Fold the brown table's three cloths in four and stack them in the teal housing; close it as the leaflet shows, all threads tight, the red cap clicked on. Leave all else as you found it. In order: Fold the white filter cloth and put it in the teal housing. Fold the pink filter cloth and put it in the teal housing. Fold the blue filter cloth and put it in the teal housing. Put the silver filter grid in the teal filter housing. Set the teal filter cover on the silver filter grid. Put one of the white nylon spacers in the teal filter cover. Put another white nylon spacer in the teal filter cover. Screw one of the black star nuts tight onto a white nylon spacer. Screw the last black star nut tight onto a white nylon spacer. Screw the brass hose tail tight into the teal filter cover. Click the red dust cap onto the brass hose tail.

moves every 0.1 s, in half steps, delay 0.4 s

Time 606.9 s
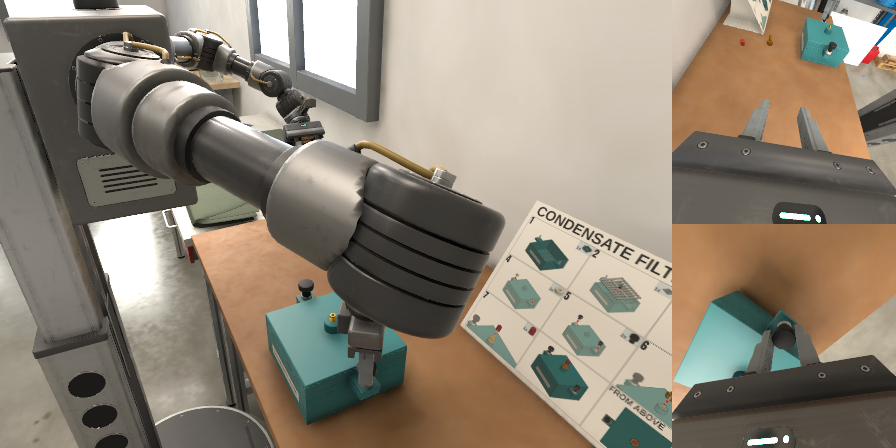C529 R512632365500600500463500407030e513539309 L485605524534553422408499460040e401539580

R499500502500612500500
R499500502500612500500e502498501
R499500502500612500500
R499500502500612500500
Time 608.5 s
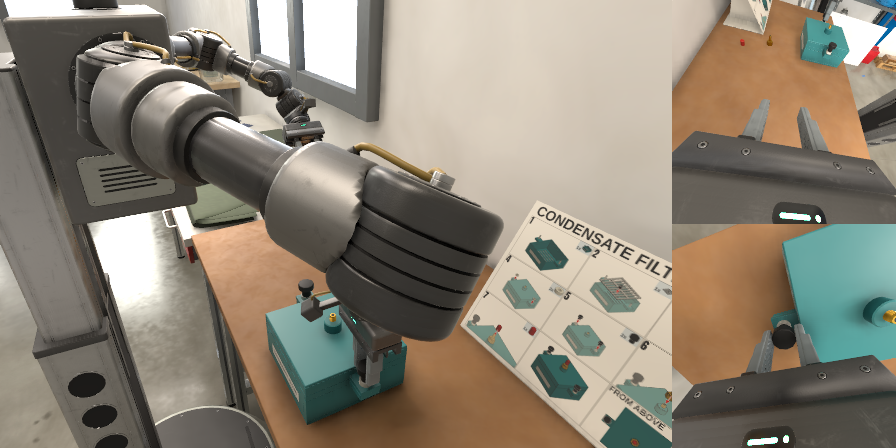C529 R512632365500600500458500591030e513539309 L484605524534553422408499460040e401539580

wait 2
R500500500500490500500
R500500500500474500500
R500500500500452500500
R500500500500430500500
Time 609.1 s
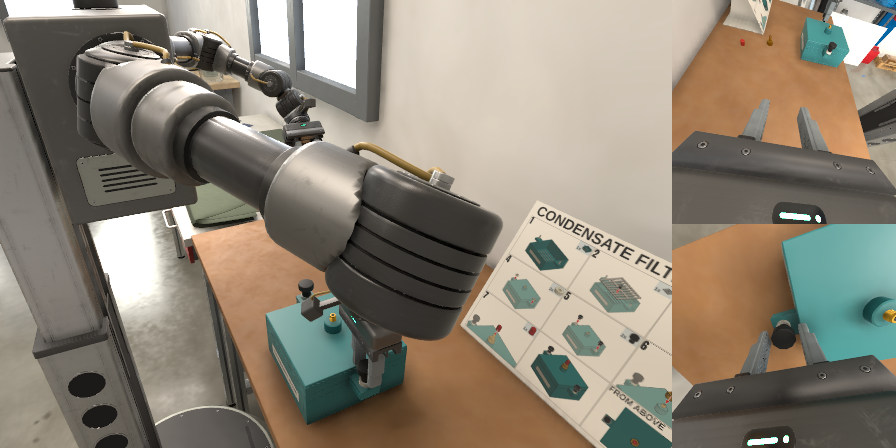C529 R512632365500600500458500591040e513539309 L484605524534553422409499460040e401539580

R500500500500414500500
R500500500500410500500e503494499
R500500500501410498500
R500500500501410498500
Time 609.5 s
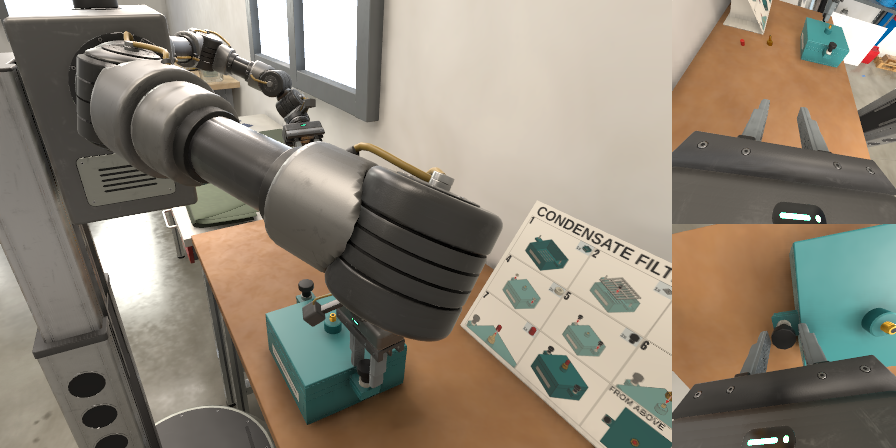C529 R512632365500600500444500583040e513540309 L484605524534553422409499460040e401539580

R498500499500418500500
R500498500500434500500
R500500500500458500500
R500500500500480500500
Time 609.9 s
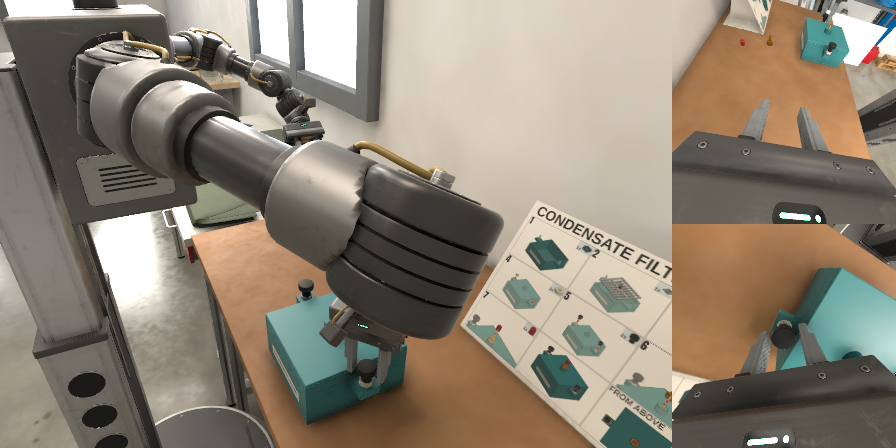C529 R512632365500600500407500536040e513539309 L484605524534553422409499460040e401539580

hold
hold
R500500500500502500460
hold
